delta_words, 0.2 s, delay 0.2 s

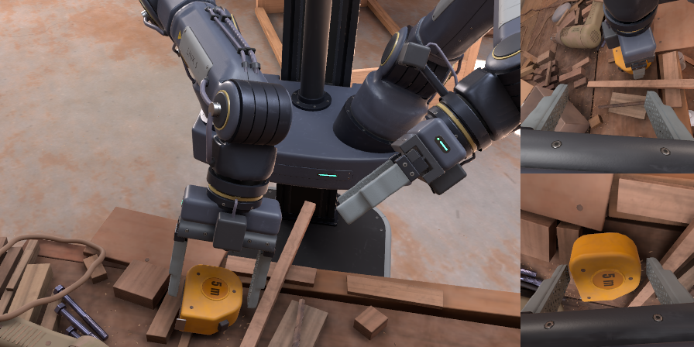R -46 573 498, -19 93 -31, 98 20 -1, 85. L 104 434 498, -78 57 -26, 14 57 81, 84. Camera 1408, 1 62 78, 100 -2 0

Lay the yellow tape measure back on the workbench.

R right 3 up 22 away 6 tipaway 0 L right 0 tipaway 0
